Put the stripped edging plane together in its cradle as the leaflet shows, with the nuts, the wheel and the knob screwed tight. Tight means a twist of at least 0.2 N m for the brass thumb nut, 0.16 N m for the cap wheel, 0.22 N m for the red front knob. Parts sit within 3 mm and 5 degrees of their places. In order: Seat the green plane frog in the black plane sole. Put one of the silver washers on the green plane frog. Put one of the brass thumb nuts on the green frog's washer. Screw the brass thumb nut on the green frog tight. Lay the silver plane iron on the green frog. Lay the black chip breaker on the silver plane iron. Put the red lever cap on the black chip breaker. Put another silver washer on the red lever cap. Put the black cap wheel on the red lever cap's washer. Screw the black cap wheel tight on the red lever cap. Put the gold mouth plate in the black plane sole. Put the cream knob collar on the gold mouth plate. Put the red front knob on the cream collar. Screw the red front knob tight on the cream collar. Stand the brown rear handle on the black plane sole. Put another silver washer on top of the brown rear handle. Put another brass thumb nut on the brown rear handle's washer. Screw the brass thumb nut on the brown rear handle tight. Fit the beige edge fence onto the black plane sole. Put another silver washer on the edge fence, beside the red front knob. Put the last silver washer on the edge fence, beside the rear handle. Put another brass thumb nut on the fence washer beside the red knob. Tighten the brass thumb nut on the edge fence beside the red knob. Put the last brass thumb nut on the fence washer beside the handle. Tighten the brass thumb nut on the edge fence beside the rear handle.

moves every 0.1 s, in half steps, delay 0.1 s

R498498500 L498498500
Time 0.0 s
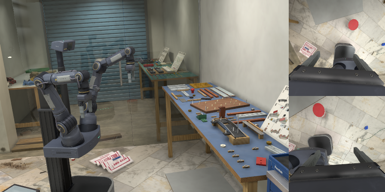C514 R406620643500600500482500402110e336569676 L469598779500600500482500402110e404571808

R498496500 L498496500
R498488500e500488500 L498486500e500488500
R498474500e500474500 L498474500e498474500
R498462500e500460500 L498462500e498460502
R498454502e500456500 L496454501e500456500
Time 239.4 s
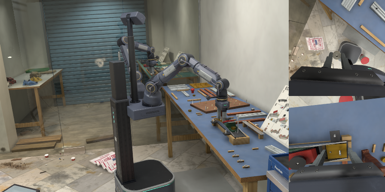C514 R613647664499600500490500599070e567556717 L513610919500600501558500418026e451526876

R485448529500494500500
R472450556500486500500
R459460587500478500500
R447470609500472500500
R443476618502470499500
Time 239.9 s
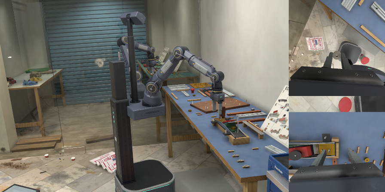C514 R606638680499600500476500597070e556540726 L513610919500600501558500418026e451526876

R444478620502470499500
R448478625500470500500
R454480628501470502500
R466486627501470502500
R476490632501470502500
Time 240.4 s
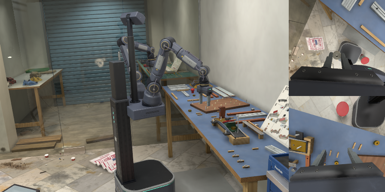C514 R594633712500600500451500587070e535527733 L513610919500600501558500418026e451526876

R486494633500470500500
R492498634503472501500
R494500633503472501500
R495500635501472502500
R495498632500470500500
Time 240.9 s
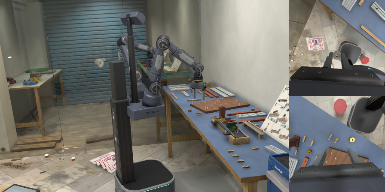C514 R592632746500600500430500572070e532525735 L513610919500600501558500418026e451526876

R495498635500470500500
R495500632502472499500e535506525
R494500633503472501500
R495500635503470501500
R495498632502470499500
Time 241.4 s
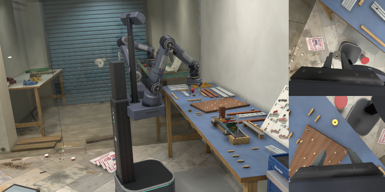C514 R591632780500600499414500551070e541526743 L513610919500600501558500418026e451526876

R495498635502470499500
R498500635502472499500
R504506634500472500500
R511514631500472500500
R522520629503474501500e559540586
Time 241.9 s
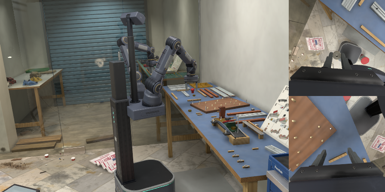C514 R592634815500600499404500528070e554531763 L513610919500600501558500418026e451526876

R530524626503476501500e557548587
R535526623502476499500e552556590
R535526623502476499500e544562593
R537528622502476499500e538570595
R537528622502476499500e532578596
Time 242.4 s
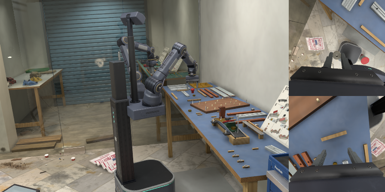C514 R601642851499600500400499504070e566546787 L513610920500600501558500418026e451526876

R533526610501478497500e522582588
R528526594502482499500
R523530571502486499500
R518530546502490499500
R509528521
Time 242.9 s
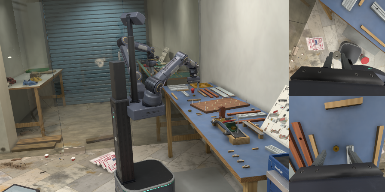C514 R606649870499600499400499491070e570565805 L513610920500600501558500418026e451527876

R502520503
hold
hold
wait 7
R499500496
hold
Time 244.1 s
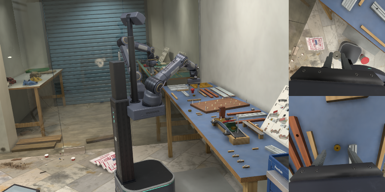C514 R607651870500600500400500491070e570566806 L513610920500600501558500418026e451526876

R499498496
hold
hold
R499498498500500500464
hold
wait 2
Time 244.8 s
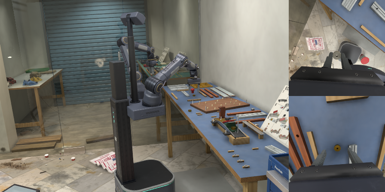C514 R607651870500600500400500491069e570566806 L513610920500600501558500418026e451526876

hold
hold
R499500496
R498508494
R497518495
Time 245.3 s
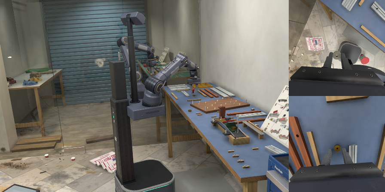C514 R607652870500600500400500491034e571566806 L513610920500600501558500418026e451526876

R497528495
R498530497
R498524497
R499516498
R499508498
